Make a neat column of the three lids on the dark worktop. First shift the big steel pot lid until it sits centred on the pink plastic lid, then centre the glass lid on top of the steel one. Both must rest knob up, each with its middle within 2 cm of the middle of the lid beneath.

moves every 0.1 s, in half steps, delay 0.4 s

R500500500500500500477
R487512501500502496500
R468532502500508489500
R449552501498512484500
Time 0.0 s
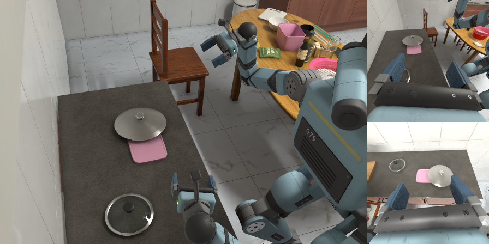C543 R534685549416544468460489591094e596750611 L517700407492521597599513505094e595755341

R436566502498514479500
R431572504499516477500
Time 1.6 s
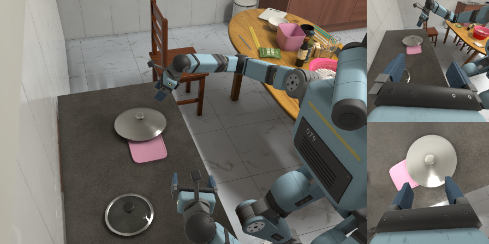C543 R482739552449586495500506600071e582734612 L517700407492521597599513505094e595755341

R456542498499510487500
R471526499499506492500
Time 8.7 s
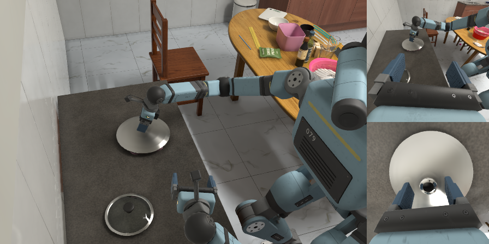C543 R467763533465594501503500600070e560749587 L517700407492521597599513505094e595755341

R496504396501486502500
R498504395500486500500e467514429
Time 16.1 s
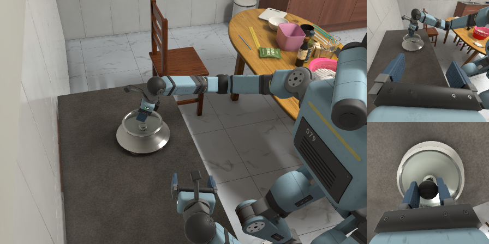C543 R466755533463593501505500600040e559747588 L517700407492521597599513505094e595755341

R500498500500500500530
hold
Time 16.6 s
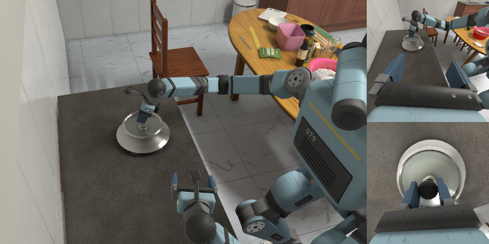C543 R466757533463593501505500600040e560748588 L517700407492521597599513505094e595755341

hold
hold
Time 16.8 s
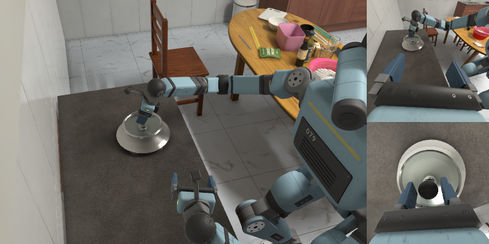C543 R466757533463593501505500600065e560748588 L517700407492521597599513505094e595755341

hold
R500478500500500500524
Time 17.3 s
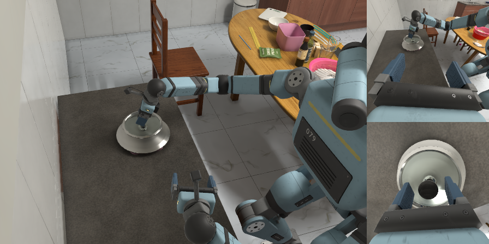C543 R466757533463593501505500600070e560748588 L517700407492521597599513505094e595755341

R530422499501502508500
R546428496501500508500
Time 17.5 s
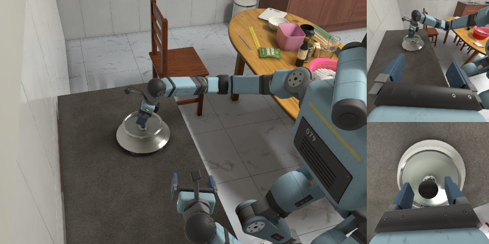C543 R466755533463593501505500600070e559747588 L517700407492521597599513505094e595755341

R553442498500500506500e514470533
R553456498500500506500e518466538
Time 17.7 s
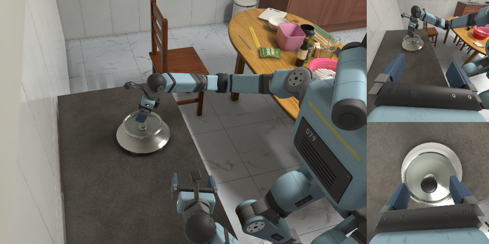C543 R467746533461592501505501600094e557743588 L517700407492521597599513505094e595755341

R545468499500500504500e516476528
R534476499499500503500
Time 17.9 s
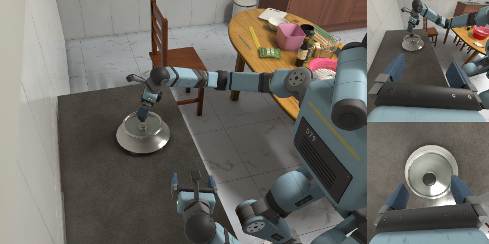C543 R470739533459591502506501600094e557742589 L517700407492521597599513505094e595755341

R517488500
R504498500500500500500
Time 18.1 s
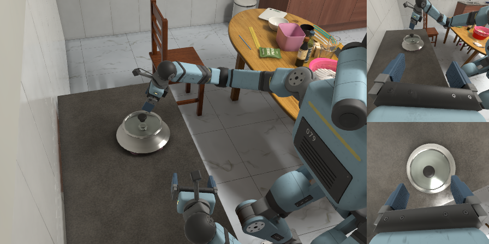C543 R476732533456590502505500600094e559739593 L517700407492521597599513505094e595755341

hold
R500500500
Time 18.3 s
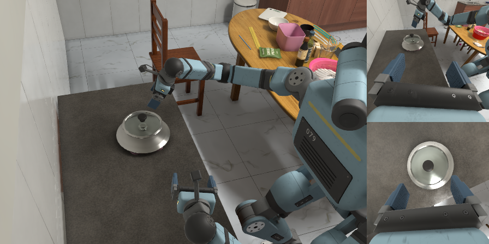C543 R481728533454589502505500600094e561736596 L518700407492521597599513505094e595755341

hold
hold
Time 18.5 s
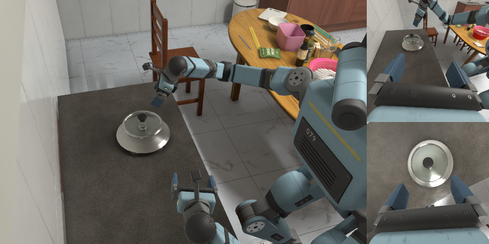C543 R483726533453588502505501600094e561735597 L518700407492521597599513505094e595755341

hold
hold
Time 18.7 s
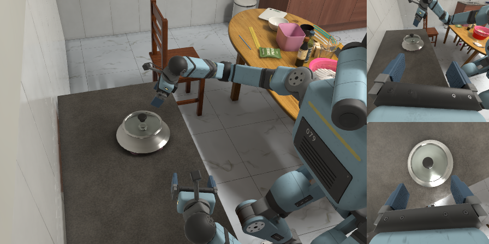C543 R483727533453588502505501600094e562736598 L517700407492521597599513505094e595755341

hold
hold
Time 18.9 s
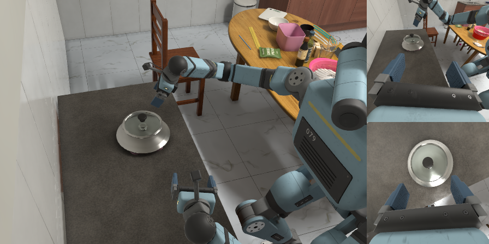C543 R483727533453588502505501600094e562735598 L517700407492521597599513505094e595755341

hold
hold
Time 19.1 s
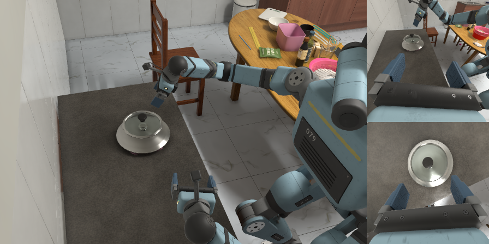C543 R483727533453588502505501600094e562735598 L517700407492521597599513505094e595755341

hold
hold
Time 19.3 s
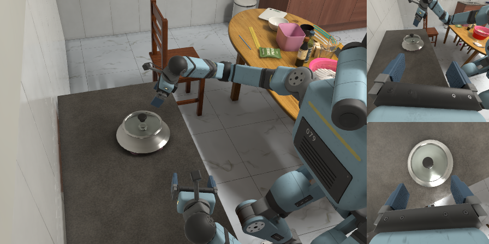C543 R483727533453588502505501600094e561735597 L517700407492521597599513505094e595755341

done
